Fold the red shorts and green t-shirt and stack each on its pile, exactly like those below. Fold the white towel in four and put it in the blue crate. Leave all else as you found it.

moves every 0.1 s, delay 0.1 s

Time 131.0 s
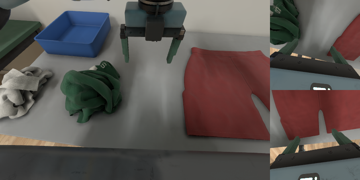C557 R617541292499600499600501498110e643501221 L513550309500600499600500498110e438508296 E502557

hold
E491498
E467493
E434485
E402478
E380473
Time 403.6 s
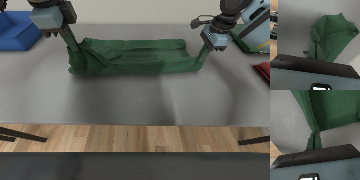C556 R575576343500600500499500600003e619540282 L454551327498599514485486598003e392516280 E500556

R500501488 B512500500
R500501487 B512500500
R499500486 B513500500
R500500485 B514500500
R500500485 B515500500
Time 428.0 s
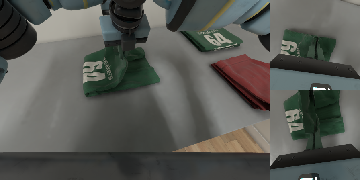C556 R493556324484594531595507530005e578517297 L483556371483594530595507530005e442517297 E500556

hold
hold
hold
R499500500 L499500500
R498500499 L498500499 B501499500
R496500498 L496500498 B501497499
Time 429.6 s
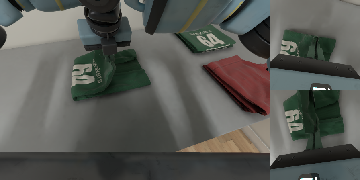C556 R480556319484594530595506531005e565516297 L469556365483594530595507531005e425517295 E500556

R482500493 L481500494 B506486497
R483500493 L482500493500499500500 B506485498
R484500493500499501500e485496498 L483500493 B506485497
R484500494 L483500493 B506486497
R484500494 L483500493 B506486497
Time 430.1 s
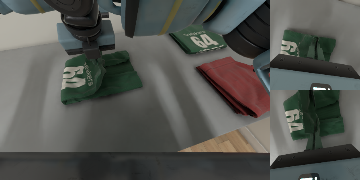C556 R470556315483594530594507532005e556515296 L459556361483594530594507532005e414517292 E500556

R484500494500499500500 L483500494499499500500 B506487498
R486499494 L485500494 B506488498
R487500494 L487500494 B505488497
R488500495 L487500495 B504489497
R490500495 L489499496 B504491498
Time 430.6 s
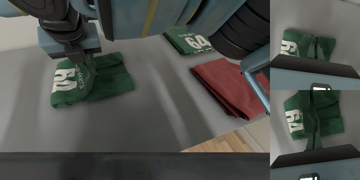C556 R463556312483594530594507533005e550515295 L452556358483594529594507533005e407517289 E500556

R491500496 L491499496500499500500 B503492499
R492500497 L492500497 B503494499
R495499498 L494500498 B502495499
R496500498500499500500 L496500499 B501497499
L498500499 B501498500
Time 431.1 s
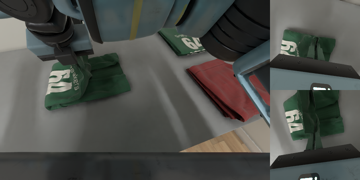C556 R459556310483594530594507533005e546515294 L448556357482594529594507534005e403518287 E500556

L499500499
hold
hold
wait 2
R501501500 L501501500
R505504502499501502500 L504505502499499502500
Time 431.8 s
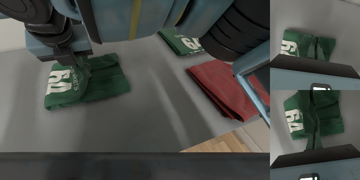C556 R459556310482594530594507534005e546515294 L447556356482594529594507534005e403518287 E500556

R510509504499501504500 L508509503499499504500
R515513505498501506500 L512513505498499505500
R517515505498502507500 L514516505498498506500
R517518506498503507500 L514518505498498507500
R517520506497503507500 L513520505498498508500
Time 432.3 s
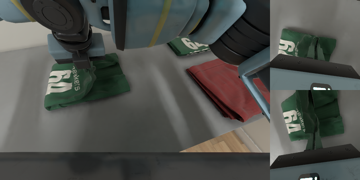C556 R465561312475593528594515532005e556520297 L452562358475593526592515535005e411519291 E500556

R517522506497502508500 L513522505498498508500
R517523506498502508500 L513523505498498507500
R516524505499503507500e526520501 L512523504498498507500
R514524504499503507500e526518499 L511524504498498507500
R512523504499502507500e524519498 L510522504498498506500
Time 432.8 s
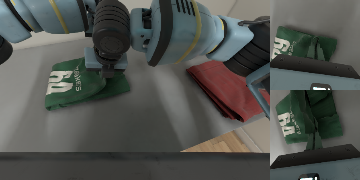C556 R474573315464590526592530526004e571532299 L459574361461590521588530538005e425524296 E500556

R511522504499502506500 L509522503498498506500
R509520503499502505500 L507520502498498505500
R506516502499501504500 L505515501499499504500
R503509501 L502508501
R501503500500501501500
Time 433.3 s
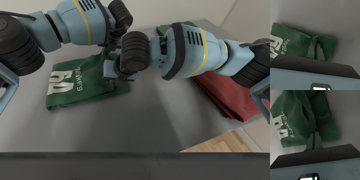C556 R479585317455586526589540522004e581542298 L463585362451585516583540539005e437530298 E500556

R500500500
R500500500500500500500
hold
hold
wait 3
R505502501500500501500 L505502501500500501500
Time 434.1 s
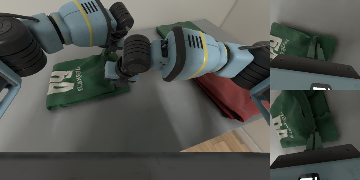C556 R480586317455585526589541521004e582543298 L464586363450585516583540539005e438531298 E500556

R510503502501500502500 L510503502501500503500
R512504503501501503500 L512504503501501503500
R511503503500501503520 L511503503501501503518
R507500502 L506500502
R503496501 L503496501
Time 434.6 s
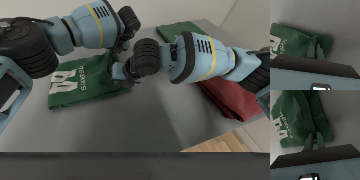C556 R485587318452583527587544521022e588545296 L468587364447583518581544539006e444532299 E500556

R501496500 L501496501
R501497501 L502497501500501500521
R507495503 L507495503
R513491504500500500506e513492497 L513491505500500500503
R516489505e513489497 L516489505
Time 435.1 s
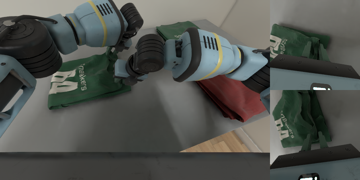C556 R487585319452583527587544521025e590544296 L471585365447583518581544539030e448531298 E500556

R515488505500500499503 L515488504500500499504
R510486503500499497500 L509486503501500497500
R504483502501498495505 L503482502502501495506
R501481501501498492500 L499479501503502492500
R501478501501497491507 L498476500503502490506
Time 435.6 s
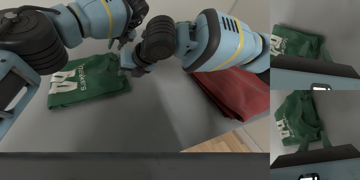C556 R493576321456586527589539523039e594537295 L476576367452585520584538539040e453528297 E500556

R500476501501496490500 L495476500502502489500
R498477501501496488506 L492477499501503489506
R494479500501496488500 L487478498501503489500
R491480499500496489504 L483481497500503489504
R490483499500497491500 L482485497500502491500
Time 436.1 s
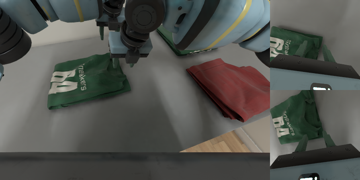C556 R491564321472593526593519530056e584525297 L471563366472592525592519535056e436520297 E500556

R491487500501498493500 L484489498500502493500
R495493500501499496500 L491494499500501496500
hold
hold
R501500500500500500500 L500501500
